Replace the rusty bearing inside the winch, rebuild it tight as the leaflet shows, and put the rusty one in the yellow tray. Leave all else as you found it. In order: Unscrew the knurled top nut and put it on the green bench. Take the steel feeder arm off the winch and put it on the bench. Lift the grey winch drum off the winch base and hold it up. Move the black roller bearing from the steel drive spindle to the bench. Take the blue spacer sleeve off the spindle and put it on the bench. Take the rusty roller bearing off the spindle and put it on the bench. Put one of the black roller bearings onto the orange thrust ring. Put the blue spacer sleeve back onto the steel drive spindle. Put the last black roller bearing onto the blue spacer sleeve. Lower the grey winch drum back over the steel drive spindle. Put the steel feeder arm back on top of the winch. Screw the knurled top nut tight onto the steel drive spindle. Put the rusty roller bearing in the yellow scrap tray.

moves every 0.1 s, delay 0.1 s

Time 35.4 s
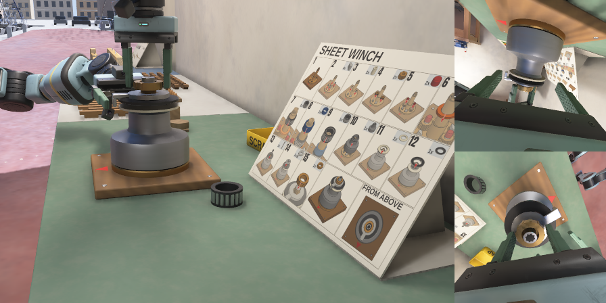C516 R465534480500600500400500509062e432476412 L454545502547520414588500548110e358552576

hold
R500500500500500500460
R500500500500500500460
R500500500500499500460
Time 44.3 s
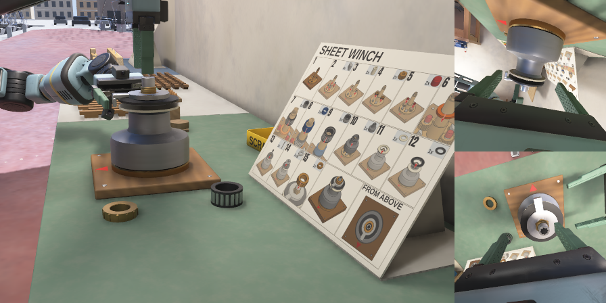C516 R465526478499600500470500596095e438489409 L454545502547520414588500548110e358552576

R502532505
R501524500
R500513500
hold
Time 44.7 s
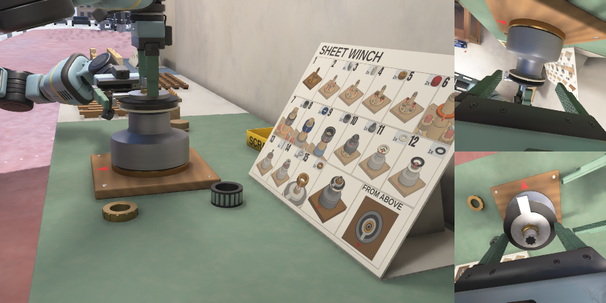C516 R465538480500600500471500596095e439494409 L454545502547520414588500548110e358552576

R500501500
hold
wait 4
R500500500500500500460
R500500500500500500460
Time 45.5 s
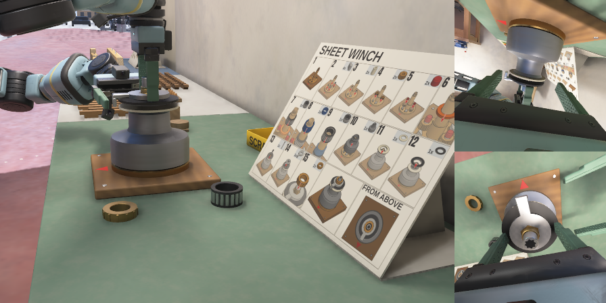C516 R465538481500600500470500596095e439494409 L454545502547520414588500548110e358552576

R500500500500500500460
R500500500500500500460
R500500500500500500490
R500500500500500500490
R500496500500500500490
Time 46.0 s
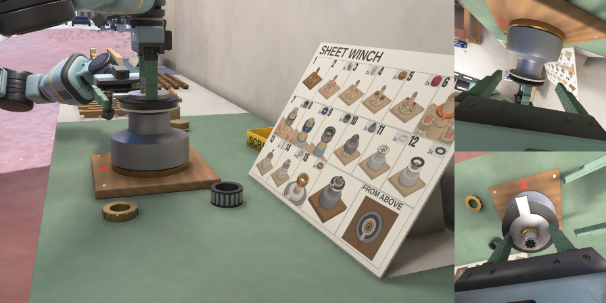C516 R465538481500600500470500596071e439494409 L454545502547520414588500548110e358552576

R500488500
R500475498
R499462494
R498464481
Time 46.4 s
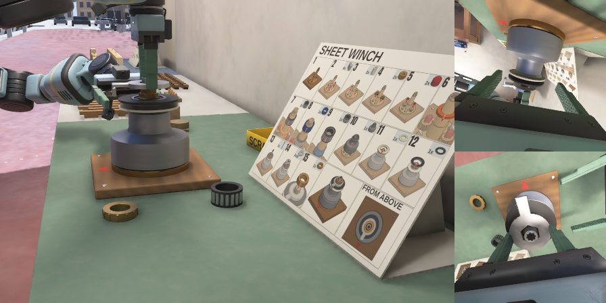C516 R465528479500600500470500596071e438489409 L454545502547520414588500548110e358552576

R496481463
R496496450e507497448
R496501446e504500443
R495503447e501502446 L502500496
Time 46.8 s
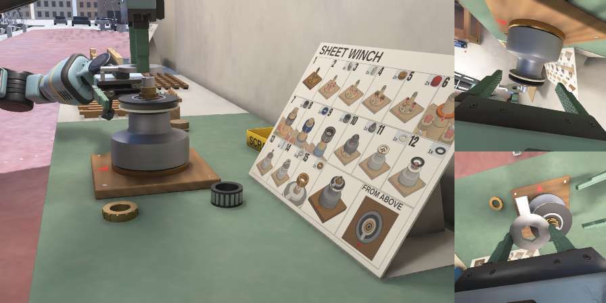C516 R464524460501600501470500596071e440487389 L454545502546520414588500547110e358552576

R494505447 L505502490
R495510449 L509504482
R496519453 L512506475
R497530461 L514506472
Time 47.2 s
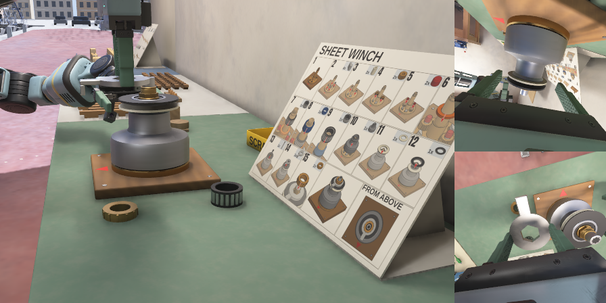C516 R461529438500600500470500596071e438492367 L457547495546520414588500547110e363553572

R497539471 L515506472
R498546482e497521479 L514506473
R499550492e499520488 L512506476e517499488
R499551498e502522494 L510504480
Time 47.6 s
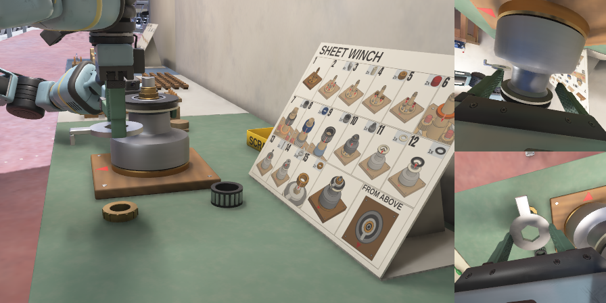C516 R460549429500600500470500596071e437501357 L464549483546520414588500547110e372554566

R500551500e502521498 L508503485
R500545500 L505503490
R499534500
R499523500
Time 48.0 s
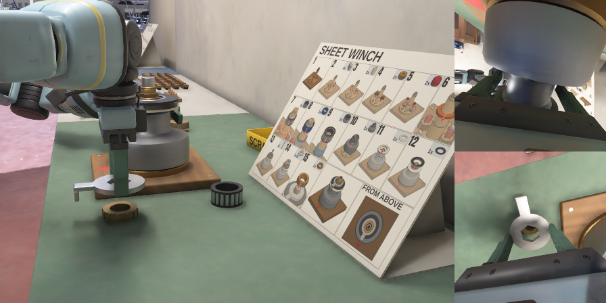C516 R460568429500600500470500596071e438508356 L466550478547520414588500547110e375554563

R500516500
R500509500
hold
hold
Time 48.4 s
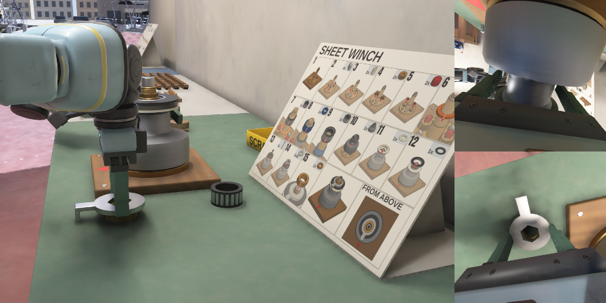C516 R460574429500600500470500596071e438512356 L466550478547520414588500548110e375554563

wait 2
R500500500500500500524 L500500500500500500460
L500500500500500500460
L500500500500500500460
L500500499500500500460
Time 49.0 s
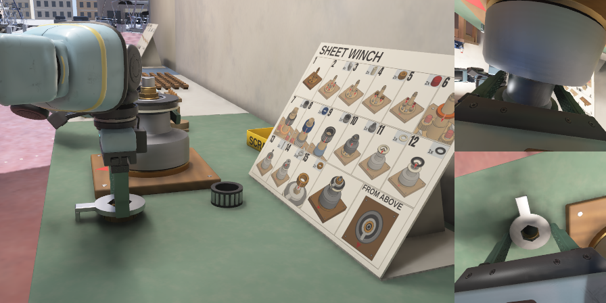C516 R460574429500600500470500596087e438512356 L466550478547520414588500548094e375554563

L500500499500500500460
L500500499500500500490
L500500499500500500490
L500500499500500500490
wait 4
R500495500 L500497499
R500488500 L500493499
